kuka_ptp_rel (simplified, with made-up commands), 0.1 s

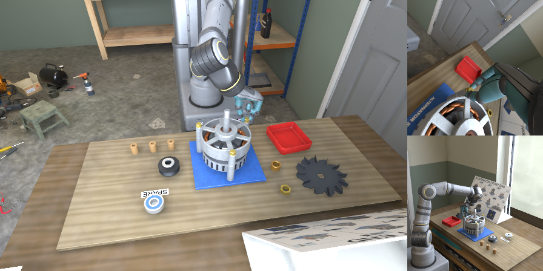R joints -44 15 -58 99 48 88 -115, 419 59 129, -1 0 -100, -3 100 0, 2, tips 13 29 104, 13 50 105, 5 37 53. Torso joints 405. Base. Camera 913 -127 527, -74 10 -67, 14 99 -1

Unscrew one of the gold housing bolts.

PTP_REL {A1 -1.32, A2 -1.73, A3 -0.67, A4 1.47, A5 -0.49, A6 -2.54, A7 2.67}
GRIP(0.0)
SET_thumb({thumb_x -0.4, thumb_y -3.9, thumb_z 1.5})
SET_index({index_x -0.5, index_y 4.2, index_z 1.6})
